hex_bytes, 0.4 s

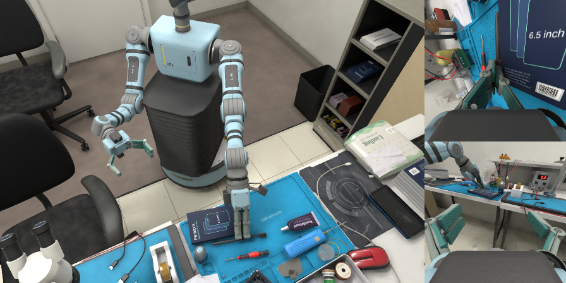R -273 811 540, 69 5 -72, -72 -8 -69, 120. L 76 851 313, 8 73 -68, -9 68 72, 0. Camera 882, -1 79 62, 100 2 0

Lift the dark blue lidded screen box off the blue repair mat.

8008008008008008000007FB91971769B74E71EFFF
